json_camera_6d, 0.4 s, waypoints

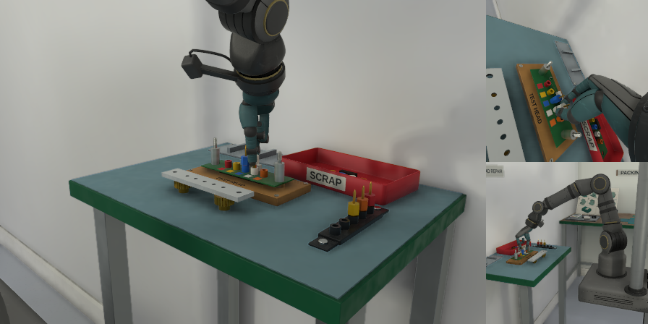R 17 -9 616, -3 98 20, 21 -19 96, 2, tips 13 28 104, 13 48 105, 6 38 53. Base. Camera 206, 0 -96 -27
{"arm": {"position": [0.017, -0.009, 0.616], "rotation": [-0.978, -0.067, 0.197, 0.207, -0.186, 0.961], "gripper": 0.002, "thumb": [0.013, 0.028, 0.104], "index": [0.013, 0.048, 0.105], "middle": [0.006, 0.038, 0.053]}, "base": [0.000, 0.000, 0.000]}

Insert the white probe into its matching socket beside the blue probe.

{"arm": {"position": [0.017, -0.001, 0.618], "rotation": [-0.978, -0.067, 0.197, 0.206, -0.184, 0.961], "gripper": 0.000, "thumb": [0.015, 0.043, 0.099], "index": [0.016, 0.033, 0.099], "middle": [0.005, 0.038, 0.053]}, "base": [0.000, 0.000, 0.000]}
